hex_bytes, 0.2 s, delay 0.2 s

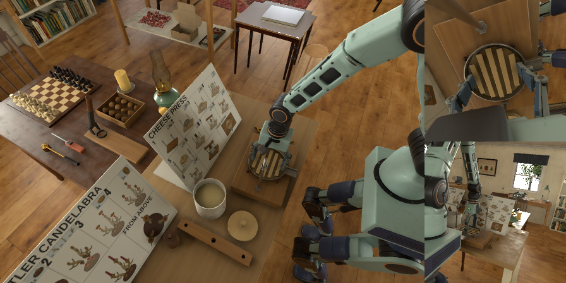R 184 769 471, -1 100 0, 91 1 -41, 99. Base. Camera 833, -3 80 59, 100 3 0

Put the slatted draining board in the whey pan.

80980080080A7EF7FE34E800800800
